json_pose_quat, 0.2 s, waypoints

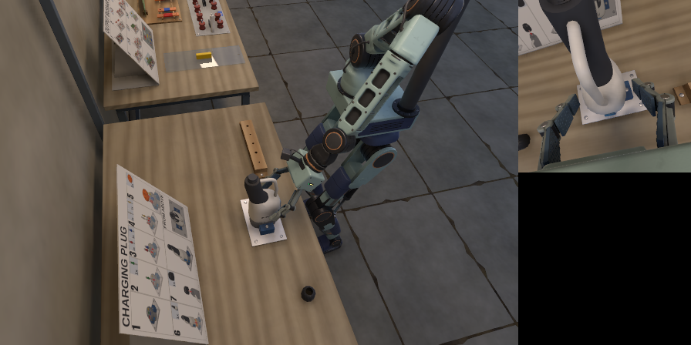R 437 335 108, 60 0 -80, 0 -100 0, 100. Base. Camera 646 880 999, -18 -58 -79, -97 24 4
{"arm": {"position": [0.437, 0.335, 0.108], "rotation": [0.001, 0.950, -0.002, 0.313], "gripper": 0.100}, "base": [0.000, 0.000, 0.000]}

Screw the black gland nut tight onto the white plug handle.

{"arm": {"position": [0.405, 0.339, 0.146], "rotation": [0.002, 0.948, 0.007, 0.318], "gripper": 0.066}}
